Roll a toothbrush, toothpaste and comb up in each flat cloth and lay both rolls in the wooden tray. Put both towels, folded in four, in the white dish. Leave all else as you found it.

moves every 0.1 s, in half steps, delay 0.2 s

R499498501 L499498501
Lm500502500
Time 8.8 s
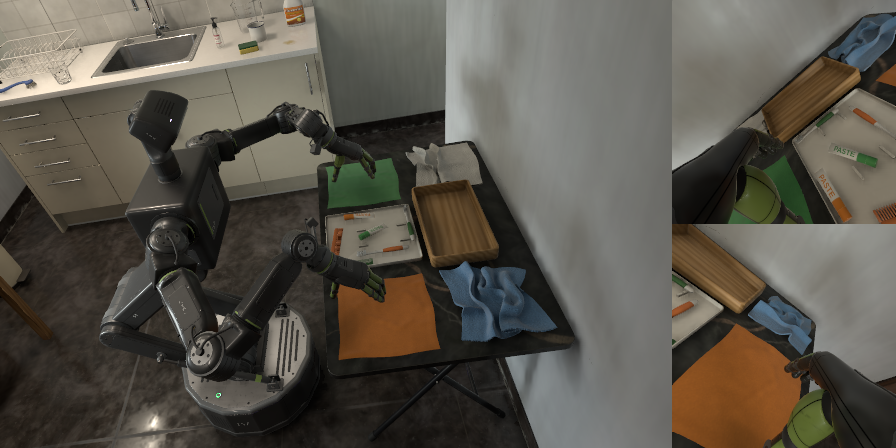C541 R480727441499600501600501501096t515488623i521606624m504606625r487607622l472604602e406705389 L481716547500600500400500500096t515512623i521394624m504394625r487393622l472396602e429696614

Li498500500m500519499r500511501l500502501
Li496500500m500544485r500542494l502524507
Li495500500m501556462r502564467l506554496
Lm502543456r503552448l507562468
Li498500500m502519468r502525453l504539454
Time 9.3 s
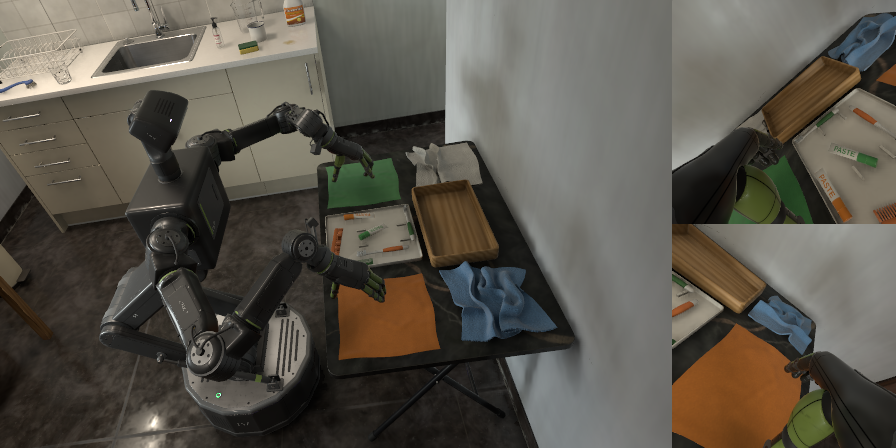C541 R480727441499600501600501501096t515488623i521606624m504606625r487607622l472604602e406705389 L481716547500600500400500500081t515512623i517394624m504437611r488435615l474421609e429696614

Lr501504475l502513465
Lm501501494l501500485
Lt500499500i500501500m500500495r500500497l501500494
L497498492500508500500t500488501i500511501
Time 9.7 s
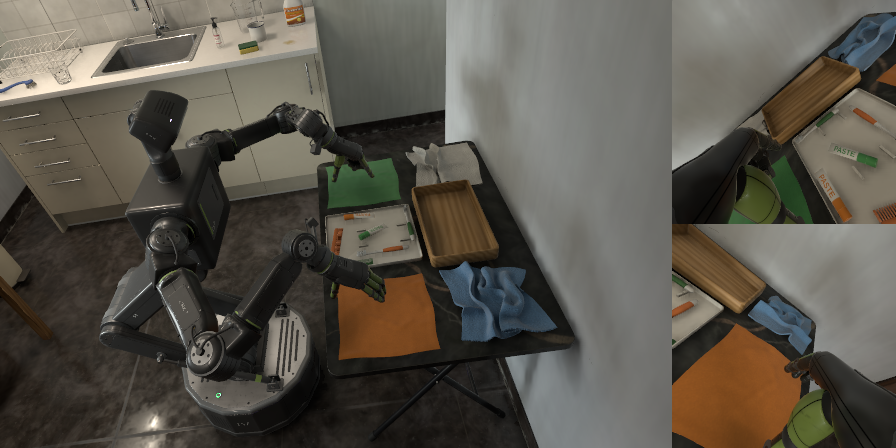C541 R480727441499600501600501501096t515488623i521606624m504606625r487607622l472604602e406705389 L481716547500600500400500500072t515512623i516395624m506456578r490460568l479461564e429696614

L496500475500522500500t500488501
L496502463500532500500t500486499i499515495
L495504462500532500500t500489493i500514488l500500499
L495504462499532499500t500487486i500515483
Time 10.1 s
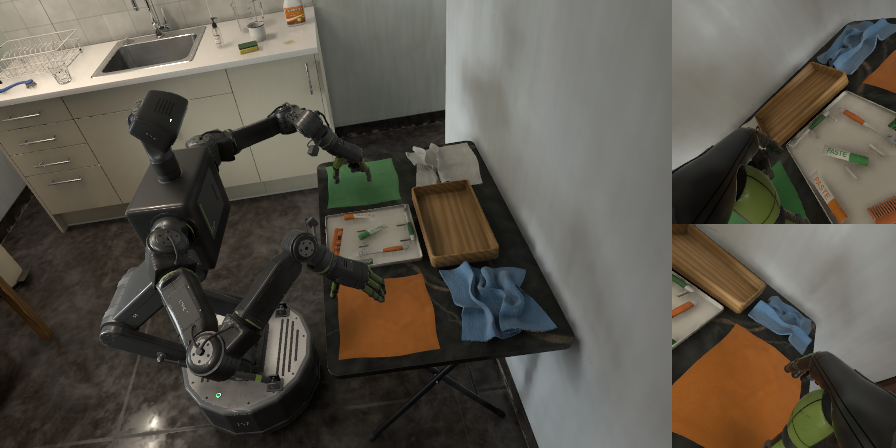C541 R480727441499600501600501501096t515488623i521606624m504606625r487607622l472604602e406705389 L481716542500600500401500514053t515500624i515408624m506456574r490460566l479461560e430697612

L496506461499532499500t500489484i501511487
L495510462500534500500t501489489i501503494
L495512462500534500500t501495495i501503499
L493512461500532500500t500497498
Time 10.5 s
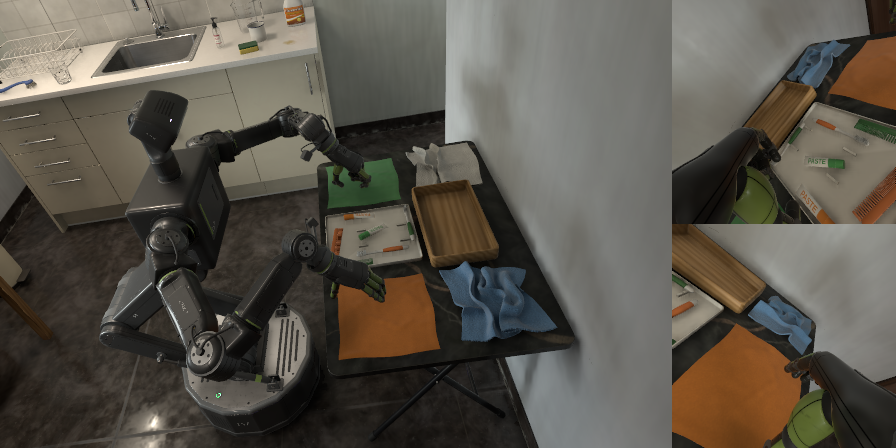C541 R480727441499600501600501501096t515488623i521606624m504606625r487607622l472604602e406705389 L480718533500600500408500538029t516485608i516424608m506456574r490460566l479461560e432699609

L493512461499532499500t500499499i500501500
L493514461497532500500t500496499i500503499m500500499r500499499l500499499
L495516462499532501500t500499500i500501500m500501500r500499500l501500500
L495518462500532500500t500498499i500504499m500500499r500500499l500500499
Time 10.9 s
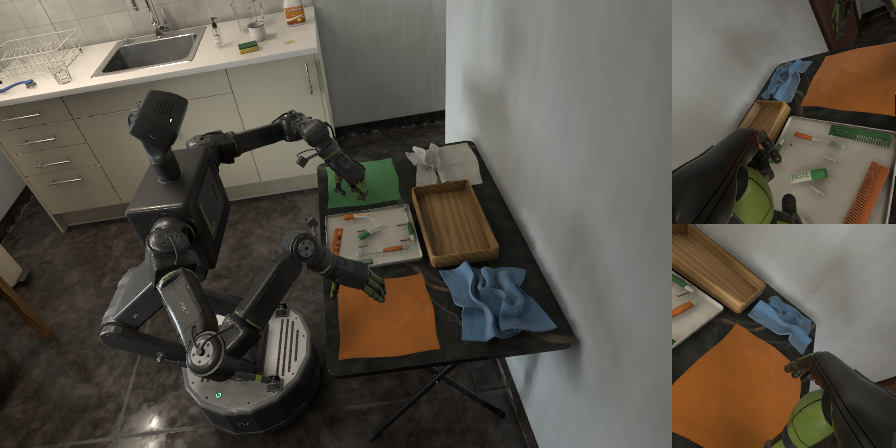C541 R480727441499600501600501501096t515488623i521606624m504606625r487607622l472604602e406705389 L479721524500600500420500560025t516481606i517425608m506456574r490460566l478461559e434701606

L495518459500532500500t500501500i500499500m500500501r500500501l500500501
L492518459500534500500i500499500
L493520461499532499500
L493520461499532499500
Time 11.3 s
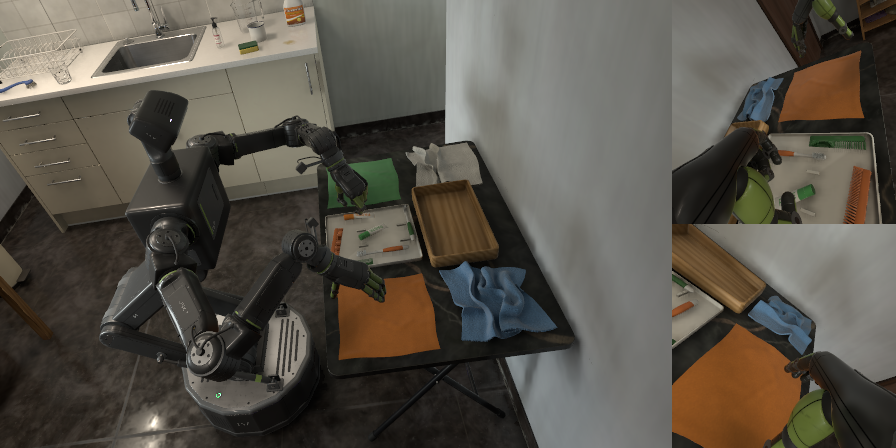C541 R480727441499600501600501501096t515488623i521606624m504606625r487607622l472604602e406705389 L478726515500600500438500578023t516480606i517427607m506457574r490460566l478461560e436704600

L493520461500532500500
L493522461500532500500
L493526461500534500500e509510470
L492530459499534499500
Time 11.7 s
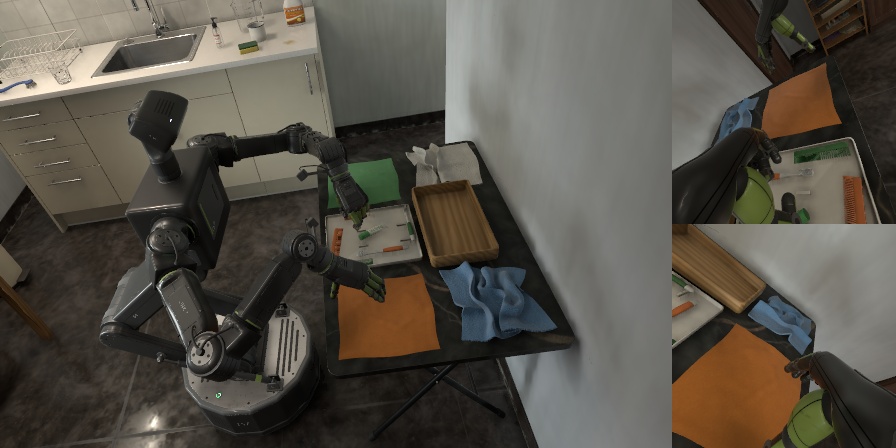C541 R480727441499600501600501501096t515488623i521606624m504606625r487607622l472604602e406705389 L477731506500600500459500591024t516480606i517426607m506456575r490460566l478461560e438707593

L492534459499532499500
L492538459499532501500
L492540459500534500500
L492530471500524500500
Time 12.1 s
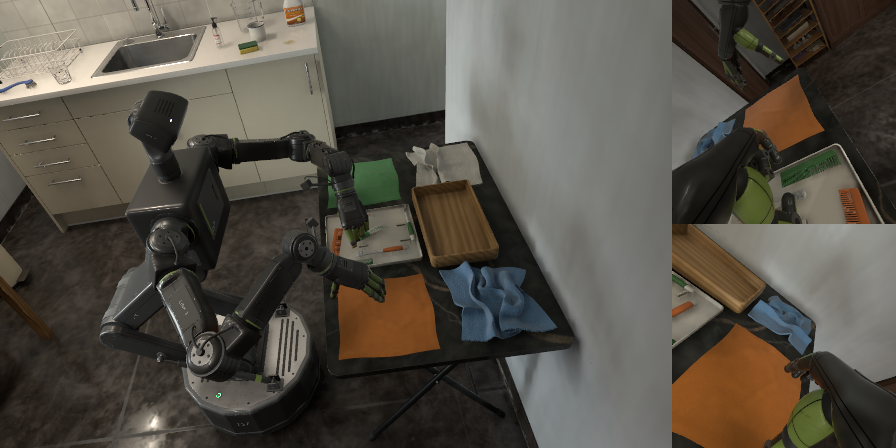C541 R480727441499600501600501501096t515488623i521606624m504606625r487607622l472604602e406705389 L476739497500600500483500599024t516480606i517426607m506456575r490460566l478461560e440710585

L495512487500510500500
hold
R497496503
hold
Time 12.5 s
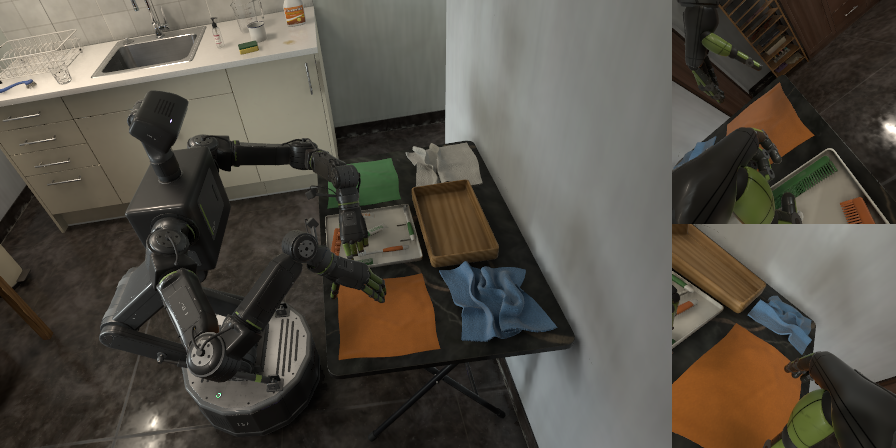C541 R480727441499600501600501501096t515488623i521606624m504606625r487607622l472604602e406705389 L475743492500600500494500600024t516480606i517426607m506456575r490460566l478461560e441712580

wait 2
L497496503
hold
L497496503
hold
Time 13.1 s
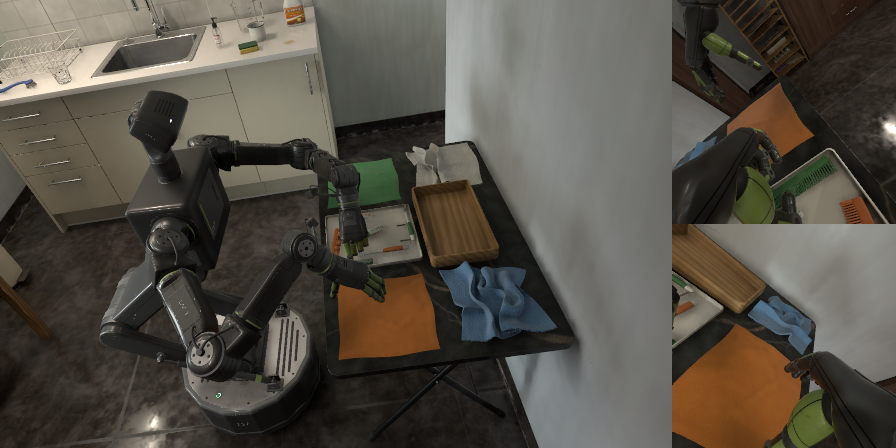C541 R480727441499600501600501501096t515488623i521606624m504606625r487607622l472604602e406705389 L475743493500600500494500600024t516480606i517426607m506456575r490460566l478461560e441712580

hold
L498514514514500500500
L496530524528500502500
L495532523534500502500
L496526516531500502500
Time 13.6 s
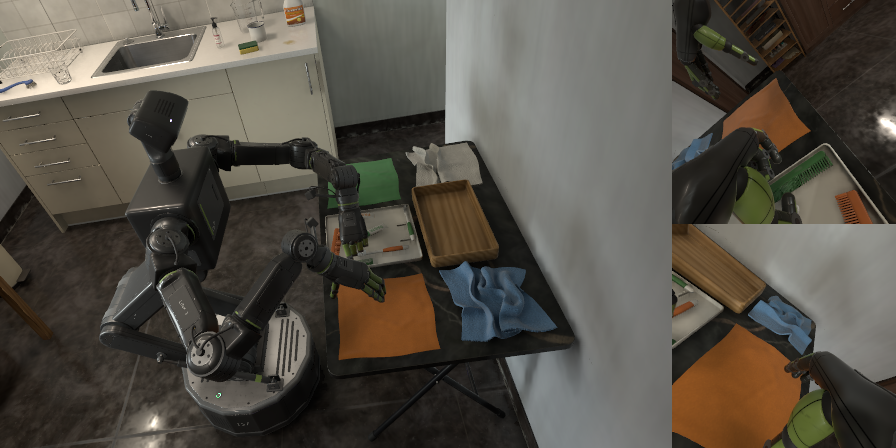C541 R480727441499600501600501501096t515488623i521606624m504606625r487607622l472604602e406705389 L475746496499599511494489599024t516480606i517426607m506456575r490460566l478461560e441711579

L499520510520500499500
L499514504
L499512504
L499510504500500500500
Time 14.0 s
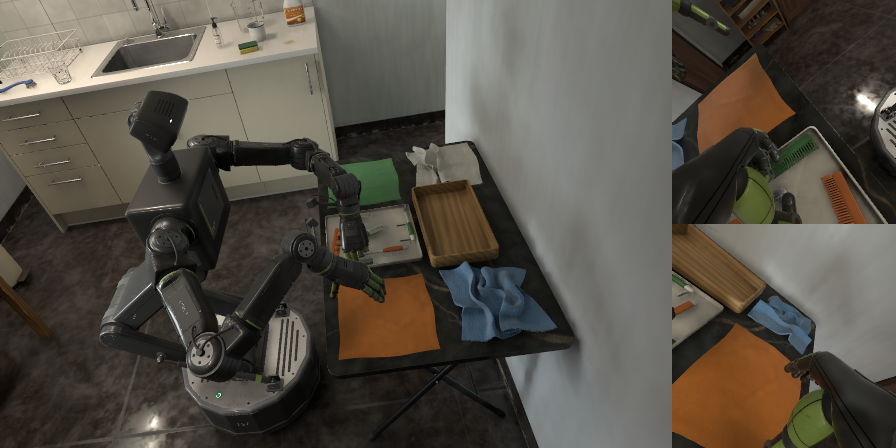C541 R480727441499600501600501501096t515488623i521606624m504606625r487607622l472604602e406705389 L475751498499597526494474596024t516480606i517426607m506456575r490460566l478461560e442709575

L499506501
L499506501
hold
hold
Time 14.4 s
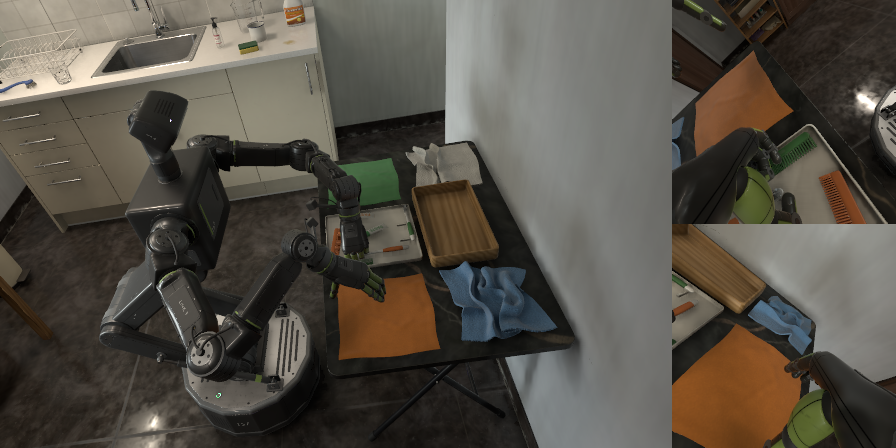C541 R480726441499600501600501501096t515488623i521606624m504606625r487607622l472604602e406705389 L475753498499597525494475597024t516480606i517427607m506456575r490460566l478461560e442710575

L497504506501500501500
L497502509i499499501
L498502511
L498502511
L498502511i500500501
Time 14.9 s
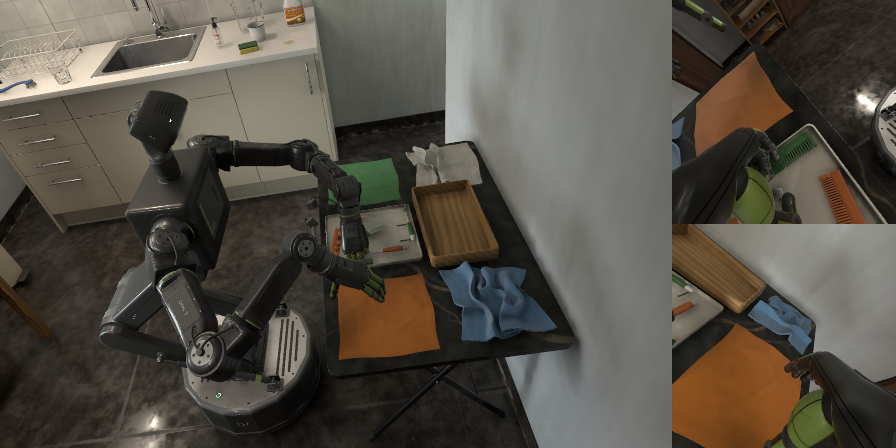C541 R480727441499600501600501501096t515488623i521606624m504606625r487607622l472604602e406705389 L474752499499597525494475597024t516480606i516426607m506456575r490460566l478461560e442710576

L498500511
L498498511
L496498513
L498498514i500500499
